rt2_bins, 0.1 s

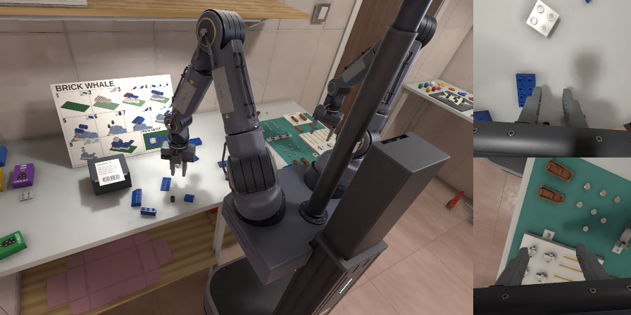R 300 -328 922, 0 0 -100, 90 43 0, 66. L 353 295 853, 0 0 -100, -49 -87 0, 29. Base. Camera -347 538 1551, 64 -44 -63, -47 -87 13

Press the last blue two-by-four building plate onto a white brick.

0 128 128 128 128 128 128 103 129 137 127 128 128 131 189 128 128 128
